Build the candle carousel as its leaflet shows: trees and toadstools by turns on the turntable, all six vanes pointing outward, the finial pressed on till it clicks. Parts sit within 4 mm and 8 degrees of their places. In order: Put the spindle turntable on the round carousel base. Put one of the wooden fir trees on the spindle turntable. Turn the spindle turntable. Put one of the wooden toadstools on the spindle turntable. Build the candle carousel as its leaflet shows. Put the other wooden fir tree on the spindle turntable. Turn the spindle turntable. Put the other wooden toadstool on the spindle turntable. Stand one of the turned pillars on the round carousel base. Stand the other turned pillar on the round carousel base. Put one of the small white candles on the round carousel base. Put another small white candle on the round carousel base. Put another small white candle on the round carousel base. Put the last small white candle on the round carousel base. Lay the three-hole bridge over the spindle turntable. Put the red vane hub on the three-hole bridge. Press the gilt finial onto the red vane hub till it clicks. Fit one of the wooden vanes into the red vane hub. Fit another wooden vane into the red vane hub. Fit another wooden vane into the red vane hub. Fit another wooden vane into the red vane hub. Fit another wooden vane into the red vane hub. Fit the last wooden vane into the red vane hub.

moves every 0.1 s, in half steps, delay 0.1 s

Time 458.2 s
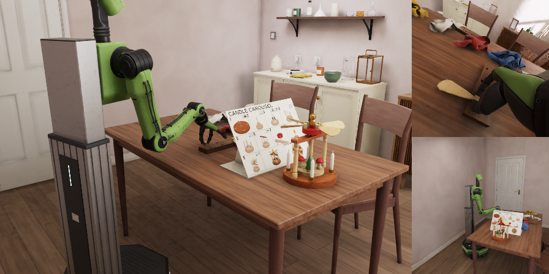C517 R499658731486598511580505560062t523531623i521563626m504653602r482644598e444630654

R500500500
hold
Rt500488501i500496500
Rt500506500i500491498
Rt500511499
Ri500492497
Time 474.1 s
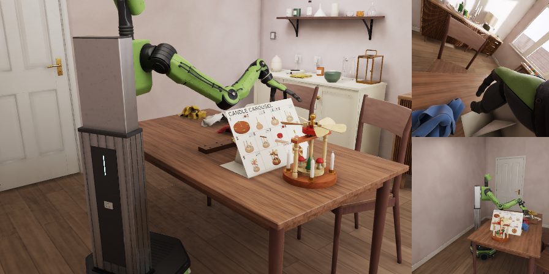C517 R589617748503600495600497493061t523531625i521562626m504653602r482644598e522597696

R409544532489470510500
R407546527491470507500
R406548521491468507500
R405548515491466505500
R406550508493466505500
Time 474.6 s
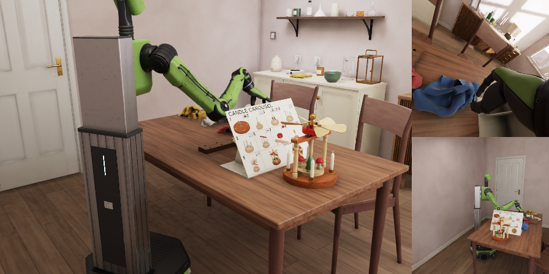C517 R566628753500599487598503519061t523531625i521562626m504653602r482644598e513608694

R407552500494466503500
R410552492494466503500
R417552483496468501500
R424550478498470500500
R441548478498474498500
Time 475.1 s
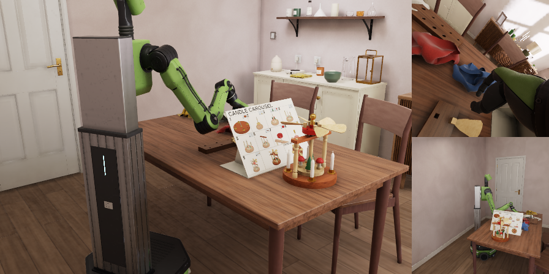C517 R544642750504598482588505548061t523531625i521562626m504653602r482644598e500620683

R455544478498480498500
R472538484500488500500
R485530492
R494518499500498502500
hold
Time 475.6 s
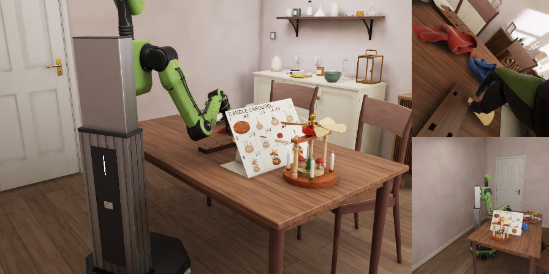C517 R535651745507598482580505559061t523531625i521562626m504653602r482644598e491624671

R498500500
hold
hold
hold
R500516500504500499500
R500530500506500501500
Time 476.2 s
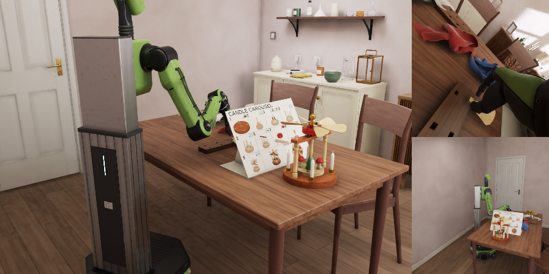C517 R535653746507598483580504559061t523531625i521562626m504653602r482644598e491624671

R500532498
R500524500502502502500
R500514500
R500506500
hold
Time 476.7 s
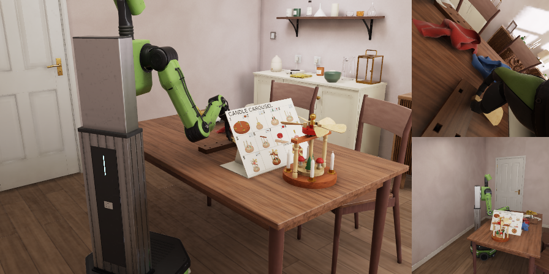C517 R535658745506599485581504559061t523531625i521562626m504653602r482644598e489624669

hold
Rt502491500i501496500
Rt500496500i500492497
Rt500512498i500492497
Ri500492497
Ri500492496
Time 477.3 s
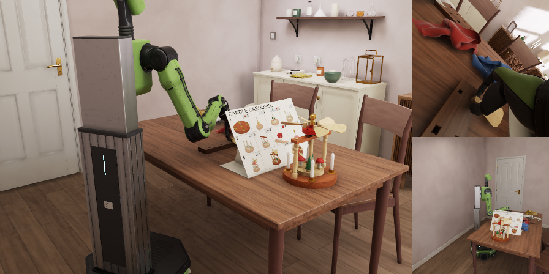C517 R535658745506599485581504559057t523532624i521556624m504653602r482644598e489624669

Rt500514497i500492497
Rt499516496
Rt500516496
Rt500514496i499491496
hold
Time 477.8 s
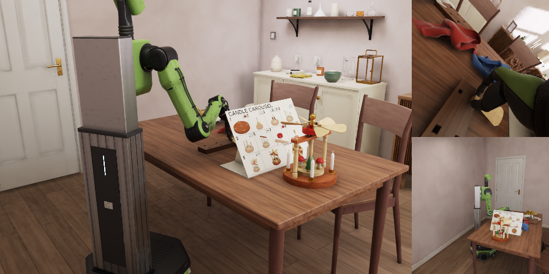C517 R535658745506599485581504559055t523535625i522557624m504653602r482644598e489624669

Rt501513496i498490496
hold
R500498500
R500490500
R500478502500500498500
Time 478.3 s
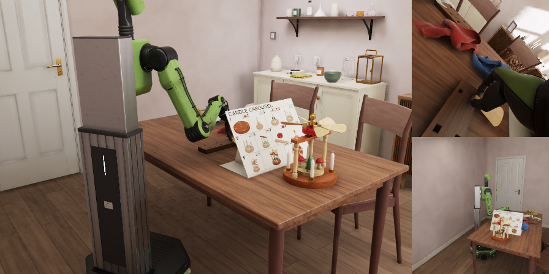C517 R535658745506599485581504559055t523535625i521558624m504653602r482644598e489624669

R500470502498500498500
R500470502498500498500
R500480502
hold
hold
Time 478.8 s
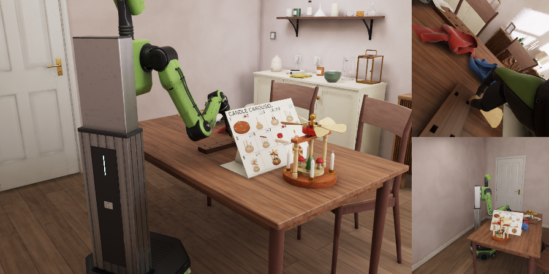C517 R535652746507599484581504559055t524536625i521558625m504653602r482644598e491624671

hold
R508486501498504500500
R517470504498512500500
R532458510500516500500
R545452516500520500500
